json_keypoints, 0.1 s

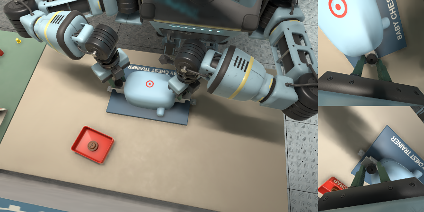R 350 -248 75, 1 0 -100, -77 64 -1, 34. L 361 -6 74, 1 1 -100, -77 63 0, 34. Base. Camera 692 -25 741, -37 -8 -92, -17 99 -2
{"right": {"points": [349.2, -247.7, 194.9, 370.7, -265.4, 75.1, 329.1, -230.8, 74.7]}, "left": {"points": [359.6, -6.4, 194.0, 339.7, 11.5, 73.9, 381.5, -22.9, 74.1]}, "base": [0.0, 0.0, 0.000]}

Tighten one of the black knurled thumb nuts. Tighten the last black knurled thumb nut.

{"right": {"points": [351.3, -248.7, 194.9, 381.8, -259.2, 75.1, 322.2, -238.4, 74.7]}, "left": {"points": [357.7, -5.8, 194.0, 328.6, 5.6, 73.9, 388.2, -15.1, 74.1]}, "base": [0.1, 0.0, 0.000]}
